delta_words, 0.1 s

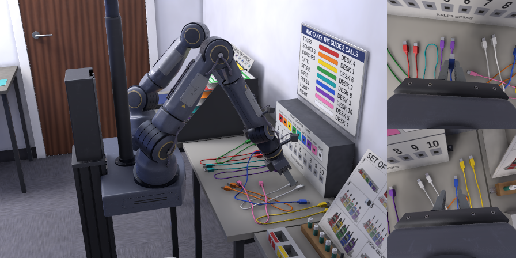R 316 842 1435, 50 86 6, 13 0 -99, 28. L 250 833 1659, 34 94 7, 21 0 -98, 14. Base. Camera 938, -1 40 91, 100 3 0

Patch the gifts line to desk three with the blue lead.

R right 2 down 2 tipaway 0 L right 0 close 14 B500500500
